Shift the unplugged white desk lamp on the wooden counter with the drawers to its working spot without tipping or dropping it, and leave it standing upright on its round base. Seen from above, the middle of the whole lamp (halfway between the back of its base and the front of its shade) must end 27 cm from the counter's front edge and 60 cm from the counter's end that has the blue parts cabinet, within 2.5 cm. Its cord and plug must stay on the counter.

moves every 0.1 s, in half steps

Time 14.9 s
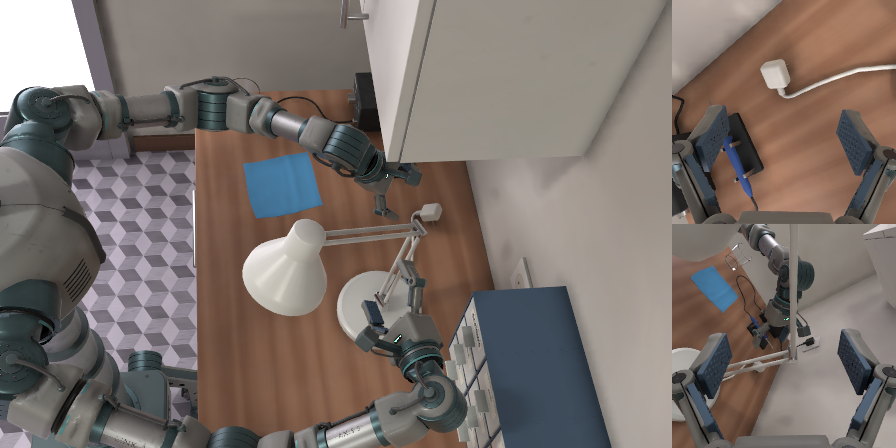C557 R536781403470516594545415529090e479802335 L555832481560580511461541417090e457813516

hold
R496496501
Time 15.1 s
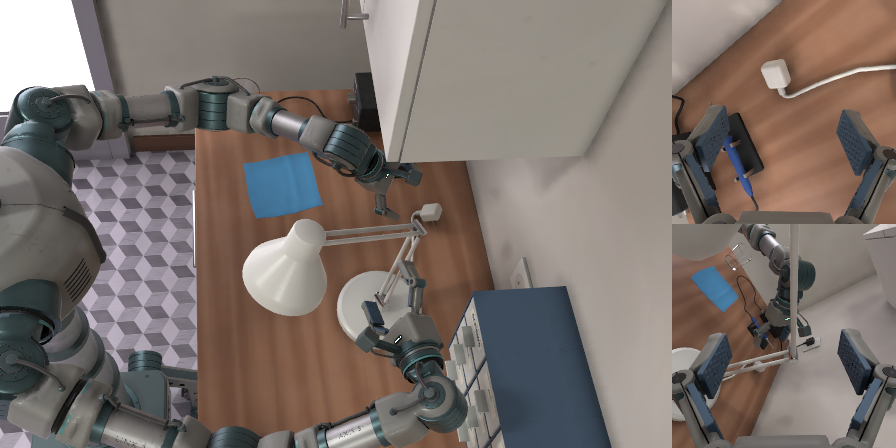C557 R536781403470516594545415529090e479802335 L555832481559580511461540417090e457813516

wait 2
R498498502 L498498502
L500498502
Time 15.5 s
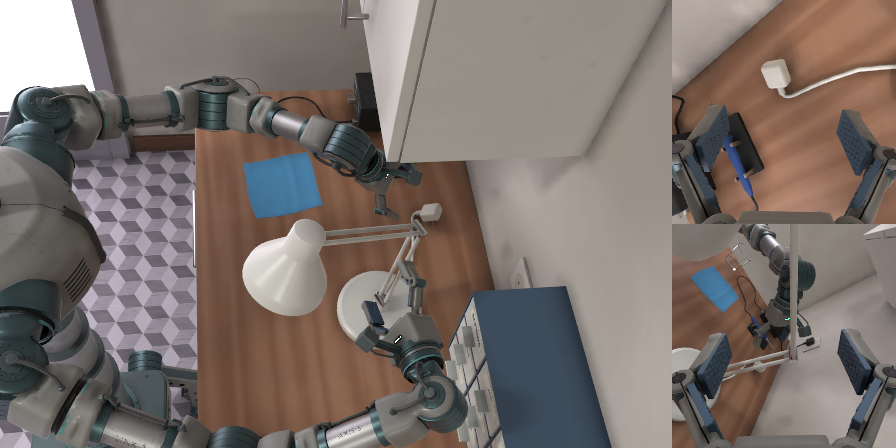C557 R537781403470516594545415529090e479802335 L555832481559580511461540417090e457813516

hold
hold
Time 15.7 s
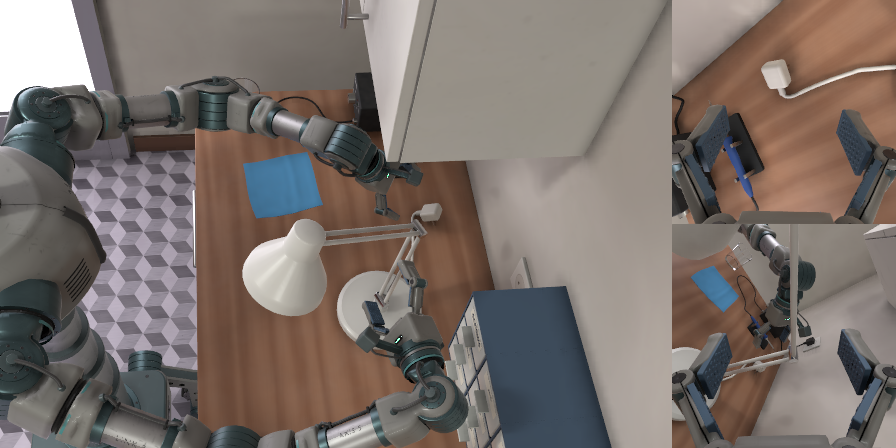C557 R537781403470516594545416529090e479802335 L555832481559580511461540417090e457813516

hold
hold
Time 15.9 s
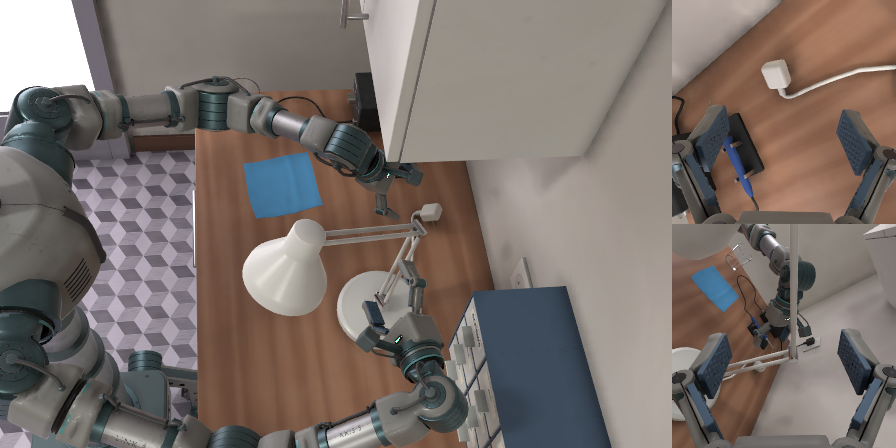C557 R537781403470516594545416529090e479802335 L555832481559580511461540417090e457813516

hold
hold
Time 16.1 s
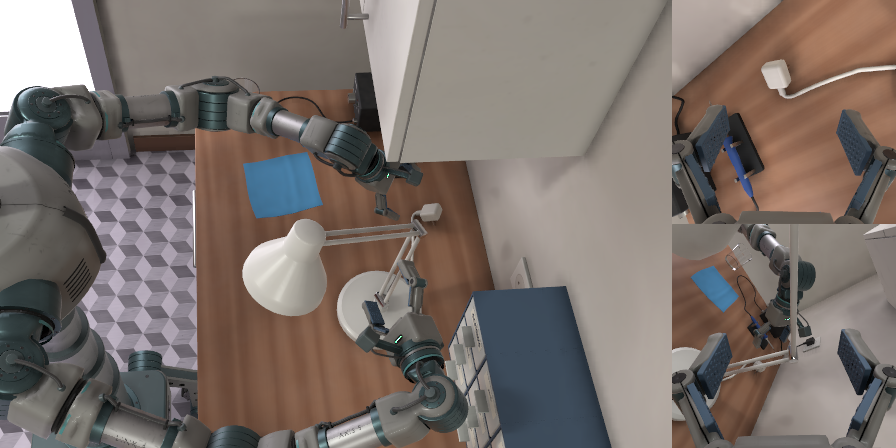C557 R537781403470516594545416529090e480802335 L555832481559580511461540417090e457813516

hold
hold
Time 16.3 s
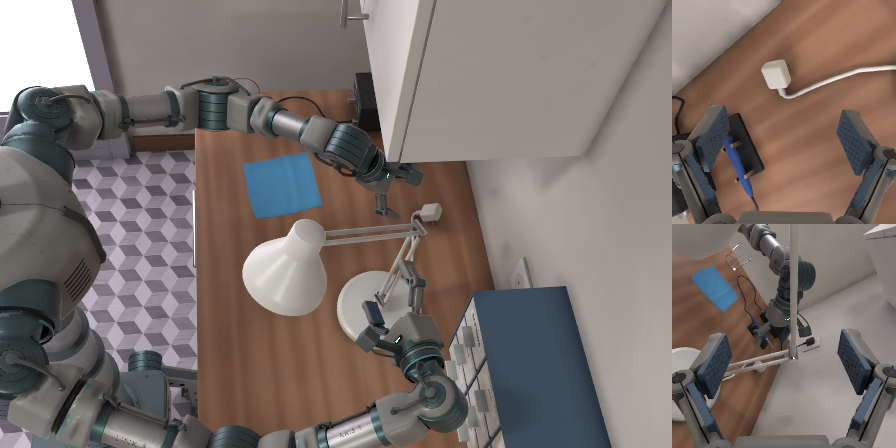C557 R537781403470516594545416529090e480802335 L555832481559580511461540417090e457813516

done
